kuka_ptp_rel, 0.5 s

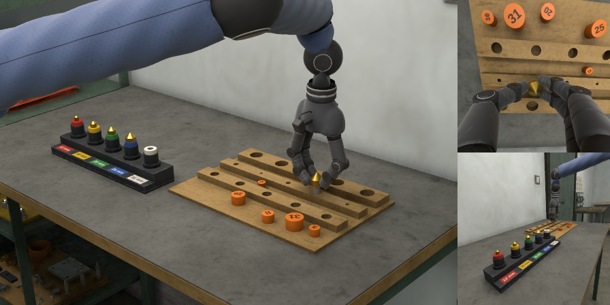R joints 117 47 -128 93 -69 19 37, 816 -415 66, 0 6 -100, -11 99 6, 18, tips 0 -21 176, 15 17 177, -15 22 178. Torso joints 623. Camera -223 -1445 751, 57 72 -39, 78 -63 -4

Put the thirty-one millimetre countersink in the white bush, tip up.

PTP_REL {A1 4.78, A2 -0.66, A3 2.65, A4 4.73, A5 -4.26, A6 2.38, A7 4.56}
GRIP(2.6)
SET_torso({t1 0.8})
